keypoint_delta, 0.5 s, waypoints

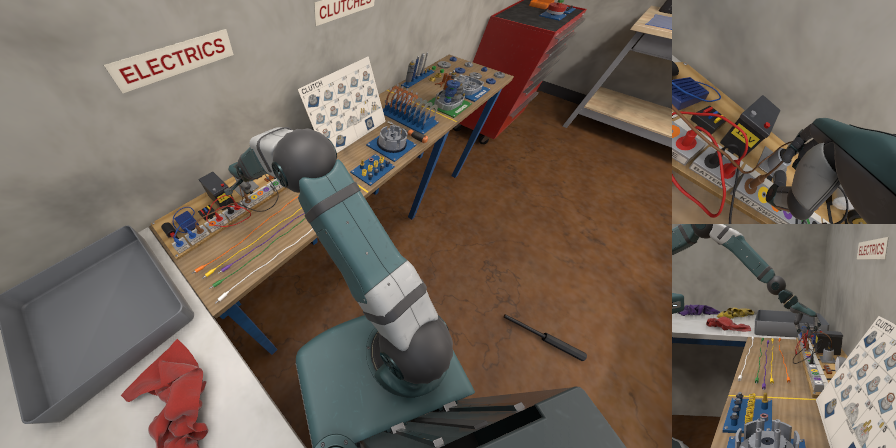R -327 670 646, -8 99 11, -62 -14 77, 7, tips 18 31 106, 18 63 107, 6 43 74. Base. Camera 1629, 0 81 59, 100 0 0

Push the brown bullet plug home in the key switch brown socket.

R498533502503500497497499504t500500500i500500500m500500500 B500500500
